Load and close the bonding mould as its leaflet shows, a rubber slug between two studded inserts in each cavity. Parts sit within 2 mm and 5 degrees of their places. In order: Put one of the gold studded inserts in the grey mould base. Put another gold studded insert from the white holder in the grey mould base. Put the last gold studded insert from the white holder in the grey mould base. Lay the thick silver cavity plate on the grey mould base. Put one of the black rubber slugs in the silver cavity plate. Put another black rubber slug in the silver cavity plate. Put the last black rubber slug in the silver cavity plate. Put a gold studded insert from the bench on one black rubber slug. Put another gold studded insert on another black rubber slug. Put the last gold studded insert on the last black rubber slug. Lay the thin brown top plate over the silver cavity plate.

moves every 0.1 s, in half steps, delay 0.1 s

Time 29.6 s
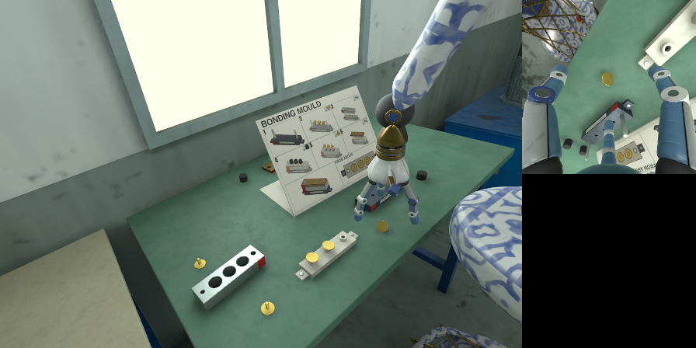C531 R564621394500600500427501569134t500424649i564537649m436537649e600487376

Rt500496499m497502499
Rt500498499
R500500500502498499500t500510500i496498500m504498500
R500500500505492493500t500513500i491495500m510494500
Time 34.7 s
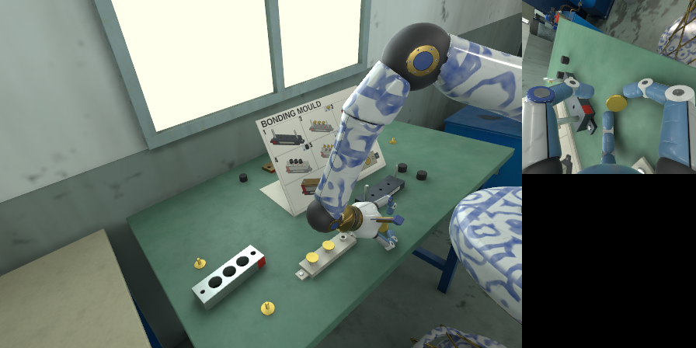C531 R567635395571556543452583471046t500469633i527515633m473515633e558527368

hold
R500500500
hold
Rm500501500
R498500497
R496498495
R498498494m500502500
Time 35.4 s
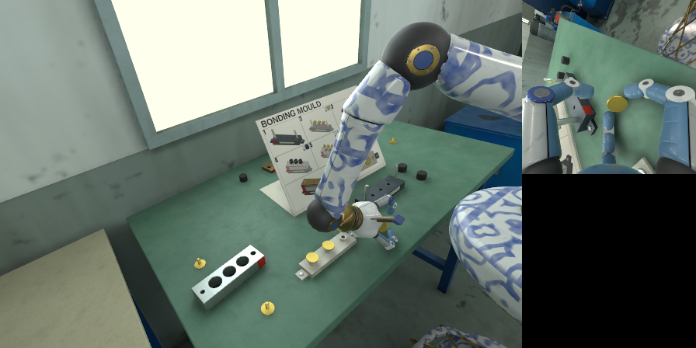C531 R567635395571556543452583472047t500469633i527516632m473515632e558527368

R500500497m500501500
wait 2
Rt500502500i498499500m502499500
Rt500504500i496497500m504498500
R501502502m504498500
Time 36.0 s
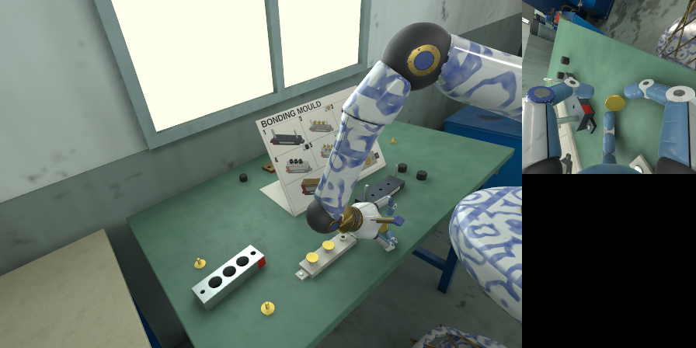C531 R567635394571556543452583472047t500469633i527516632m473516632e557527368

Rt500504500i496497500m504498500
R500500500t500505500i496498500m504498500
Rt500505500i496498500m504498500
Ri496498500m504498500
